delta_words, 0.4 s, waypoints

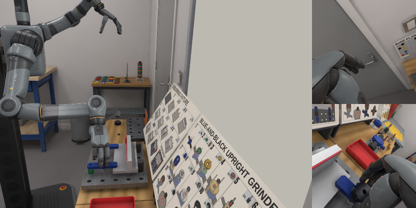R -188 500 757, -1 100 -3, 29 -2 -96, 44, tips 17 16 124, 26 76 125, 6 77 125, -13 42 61. L -281 27 1433, 0 100 0, -91 0 -42, 96, tips 17 13 122, 29 -106 123, 6 -107 125, -18 -107 121. Base. Camera 1412, 1 32 95, 100 -4 0

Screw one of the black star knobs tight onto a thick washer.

R left 1 away 2 ccw 45 tipleft 1 close 2t500501500i500500500m500499500r500498505 L right 1 tipaway 0
